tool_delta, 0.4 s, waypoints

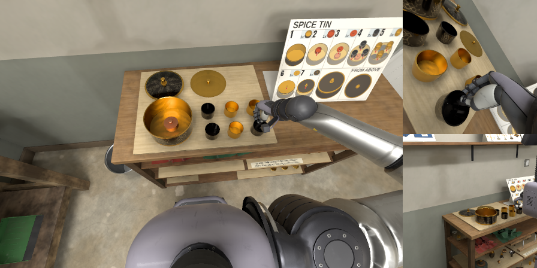R 214 535 323, 2 100 -5, -35 5 94, 0, tips 13 32 104, 19 44 105, 5 42 105, -8 34 55. Base. Head -5 64. Camera 592, 0 90 44, 100 0 0

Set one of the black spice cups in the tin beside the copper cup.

R536513447501499493500t500511496i499495499m499494497r500500496 B500500500 E500500
